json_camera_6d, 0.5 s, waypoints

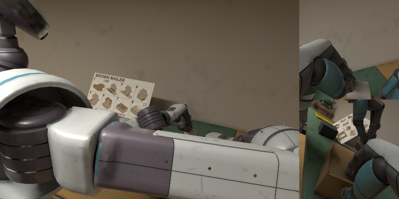R 222 238 967, -24 75 61, -51 -64 58, 31, tips 21 32 153, 30 84 155, 6 84 155. L 161 116 1021, 47 62 63, -28 78 -56, 0, tips 21 -48 153, 29 -61 154, 6 -61 153. Base. Camera 1470, 3 -94 -34
{"right": {"position": [0.222, 0.238, 0.967], "rotation": [-0.827, 0.174, -0.535, -0.509, -0.637, 0.579], "gripper": 0.031, "thumb": [0.021, 0.032, 0.153], "index": [0.030, 0.084, 0.155], "middle": [0.006, 0.084, 0.155]}, "left": {"position": [0.161, 0.116, 1.021], "rotation": [0.837, -0.088, -0.540, -0.279, 0.780, -0.560], "gripper": 0.000, "thumb": [0.021, -0.048, 0.153], "index": [0.029, -0.061, 0.154], "middle": [0.006, -0.061, 0.153]}, "base": [0.000, 0.000, 0.000]}

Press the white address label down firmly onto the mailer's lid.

{"right": {"position": [0.221, 0.240, 0.968], "rotation": [-0.826, 0.169, -0.538, -0.510, -0.630, 0.585], "gripper": 0.031, "thumb": [0.021, 0.031, 0.153], "index": [0.030, 0.084, 0.155], "middle": [0.006, 0.083, 0.155]}, "left": {"position": [0.163, 0.110, 1.020], "rotation": [0.879, -0.108, -0.464, -0.202, 0.797, -0.569], "gripper": 0.000, "thumb": [0.023, -0.054, 0.151], "index": [0.029, -0.054, 0.151], "middle": [0.006, -0.060, 0.153]}, "base": [0.000, 0.000, 0.000]}
